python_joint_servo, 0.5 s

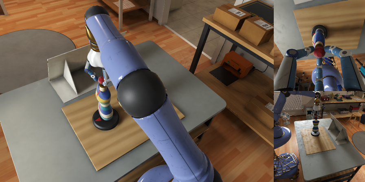R joints -22 33 -55 79 27 82 113, 539 -116 289, 0 0 -100, -83 -56 0, 32, tips 0 -24 146, 21 12 146, -21 12 146. Torso joints 502. Base. Camera 115 278 861, 37 -56 -74, -79 -61 6
arm.servo_j([-0.385, 0.572, -0.968, 1.379, 0.465, 1.425, 1.974])
arm.gripper.move(0.032)
arm.move_thumb(0.000, -0.024, 0.146)
arm.move_index(0.021, 0.012, 0.146)
arm.move_middle(-0.021, 0.012, 0.146)
torso.move(0.502)
base.move(0.000, 0.000, 0.000)

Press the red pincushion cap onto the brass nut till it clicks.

arm.servo_j([-0.380, 0.548, -0.977, 1.315, 0.446, 1.499, 1.992])
arm.gripper.move(0.054)
arm.move_thumb(0.000, -0.035, 0.146)
arm.move_index(0.030, 0.017, 0.146)
arm.move_middle(-0.031, 0.017, 0.146)
